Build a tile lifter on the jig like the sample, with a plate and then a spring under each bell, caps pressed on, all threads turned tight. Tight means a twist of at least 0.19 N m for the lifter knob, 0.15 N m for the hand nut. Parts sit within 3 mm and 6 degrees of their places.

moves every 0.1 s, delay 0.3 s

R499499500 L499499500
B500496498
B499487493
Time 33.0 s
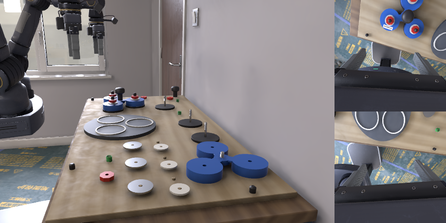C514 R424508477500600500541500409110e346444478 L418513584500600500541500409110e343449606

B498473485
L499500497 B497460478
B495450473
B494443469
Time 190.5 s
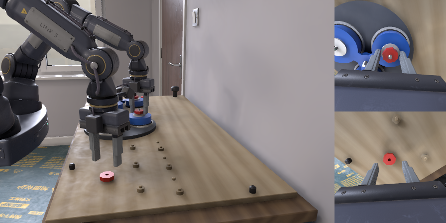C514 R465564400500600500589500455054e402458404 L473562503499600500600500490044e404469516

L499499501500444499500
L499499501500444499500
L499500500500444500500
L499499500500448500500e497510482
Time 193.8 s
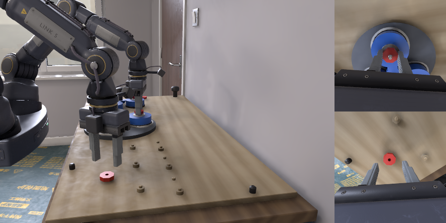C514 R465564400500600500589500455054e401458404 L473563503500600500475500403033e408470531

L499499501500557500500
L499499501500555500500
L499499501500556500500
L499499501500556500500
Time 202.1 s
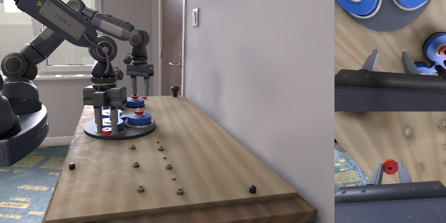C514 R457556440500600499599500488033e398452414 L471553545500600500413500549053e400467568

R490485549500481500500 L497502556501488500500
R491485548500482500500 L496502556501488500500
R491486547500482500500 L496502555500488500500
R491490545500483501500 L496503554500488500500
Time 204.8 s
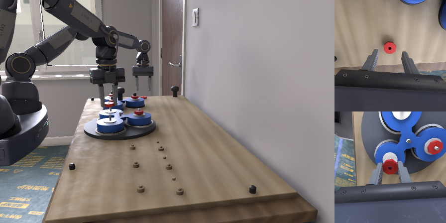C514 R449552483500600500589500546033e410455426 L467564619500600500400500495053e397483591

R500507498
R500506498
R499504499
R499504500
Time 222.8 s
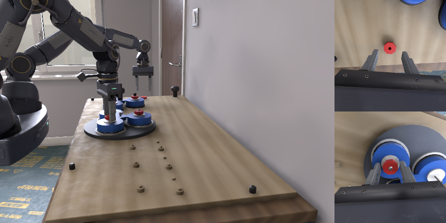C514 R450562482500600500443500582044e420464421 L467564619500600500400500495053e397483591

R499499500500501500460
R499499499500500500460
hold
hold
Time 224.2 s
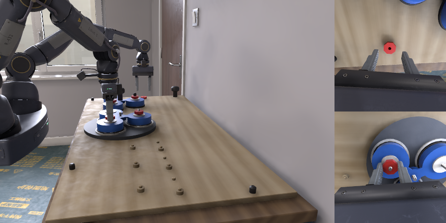C514 R450562482500600500503500600033e418461424 L467564619500600500400500495053e397483591

R500500499500558500500
R500500499500557500500
R499500499500556499500
R499500499500556499500
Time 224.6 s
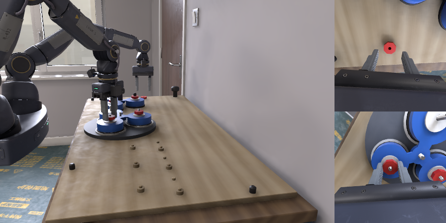C514 R450562482500600500570500571033e415457429 L467564619500600500400500495053e397483591

R499500498500557500500
R499500498500556500500
R499500498500556500500
R499500498500555500500
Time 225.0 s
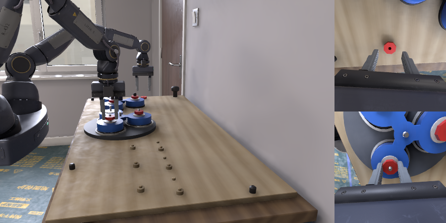C514 R450562482500600500600500496033e411454434 L467564619500600500400500495053e397483591

R499500499500556500500
R499500499499557500500
R499500499499556500500
R498500499500557500500
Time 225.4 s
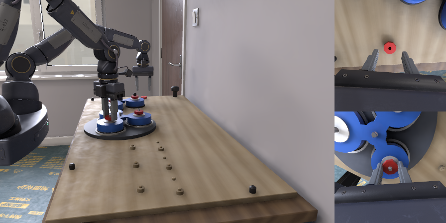C514 R450562482500600500564500423033e408452440 L467564619500600500400500495053e397483591

R498500499500557500500
R498500499500556500500e494498513
R498500499500556500500
R498500499500556500500
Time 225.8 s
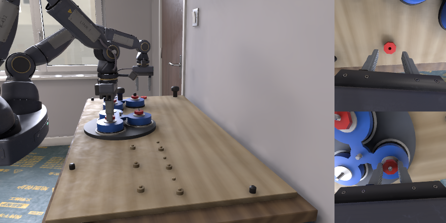C514 R450562482500600500485500401033e405450446 L467564619500600500400500495053e397483591

R499500499500557500500
R499500499500555500500
R499500500500555500500
R499500500500556500500
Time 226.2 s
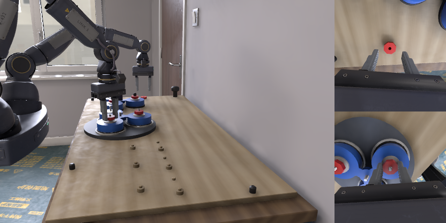C514 R450562482500600500416500445033e401449452 L467564619500600500400500495053e397483591

R499500500500556500500
R499500500500555500500
R499500499500555500500
R499500499500544500500
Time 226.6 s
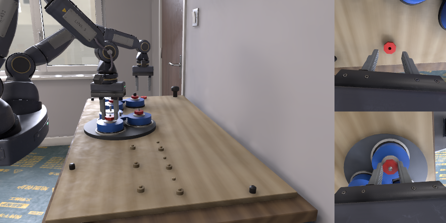C514 R450562482500600500407500536033e397449461 L467564619500600500400500495053e397483591

R500500499500521500500
hold
hold
R500500499500500500511
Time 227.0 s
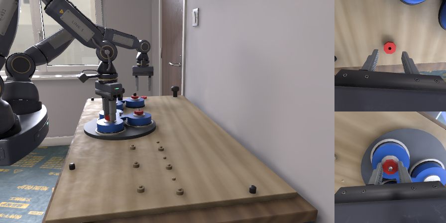C514 R450562482500600500443500582033e394450468 L467564619500600500400500495053e397483591

hold
hold
hold
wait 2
R498499499500496500500
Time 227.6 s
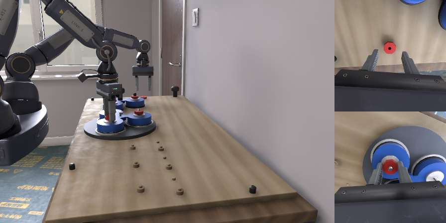C514 R450562482500600500443500582044e394450468 L467564619500600500400500495053e397483591

R498499499500476500500
R499499499500456500500
R500499499501446500500
R500500499501445500500
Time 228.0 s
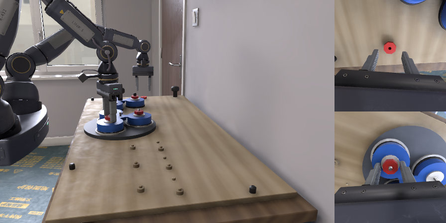C514 R450562482500600499432500573044e395450466 L467564620500600500400500495053e397483591

R499500499500444500500
R499499499500444500500
R499499499500444500500
R499499499500444500500
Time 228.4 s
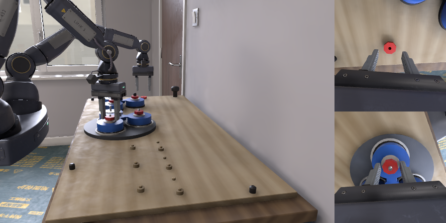C514 R450563482500600500401500511044e399449457 L467564619500600500400500495053e397483591

R499499499500445500500
R499500499500443500500
R499500499500445500500
R499499499500445500500
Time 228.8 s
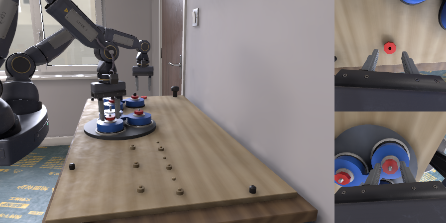C514 R450562482500600500426500433044e403450450 L467564619500600500400500495053e397483591

R499499499500444500500
R499500499500443500500
R500500499500445500500
R500499499500444500500
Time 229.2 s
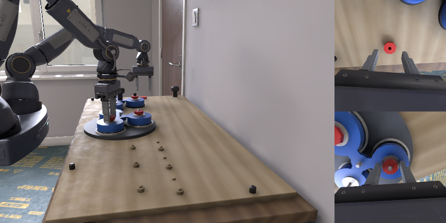C514 R450562482500600500500500400044e406451443 L467564619500600500400500495053e397483591

R499499499500445500500
R499500499500444500500
R499500499500445500500
R499499499500444500500
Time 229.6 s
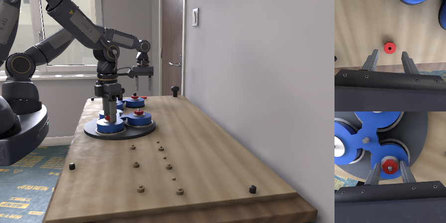C514 R450562482500600500581500441044e409453437 L467564619500600500400500495053e397483591

R499499500500444500500
R499500500500444500500
R499500499500445500500
R499500499500444500500
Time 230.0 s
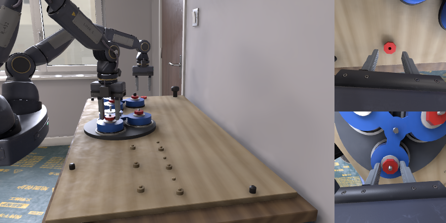C514 R450562482500600500599500511044e413456432 L467564619500600500400500495053e397483591

R499499499500445500500
R500499499500444500500
R499500499500444500500
R499500500500444500500
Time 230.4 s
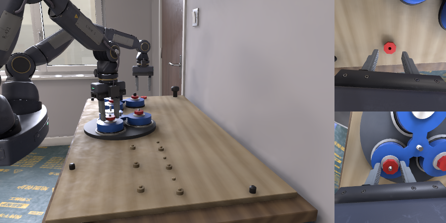C514 R450562482500600500559500581044e416459427 L467564619500600500400500495053e397483591

R499500499500444500500
R499499499501448500500
R499499499501468500500
R499500500500488500500
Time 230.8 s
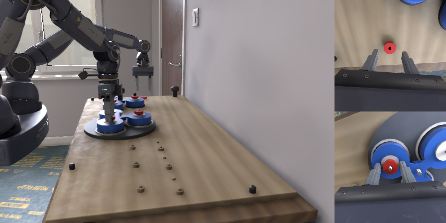C514 R450562482500600499479501598044e419463423 L467564619500600500400500495053e397483591

R499500500
R499499500500500500460
R499499499500501500460
R499499499500501500460
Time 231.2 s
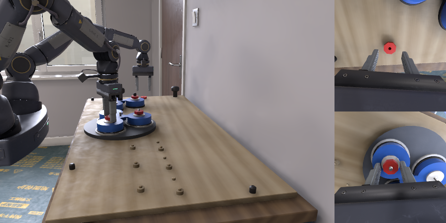C514 R450562482500600500443500582044e420464421 L467564619500600500400500495053e397483591

hold
hold
R500500499500500500467
R500500499500504500500
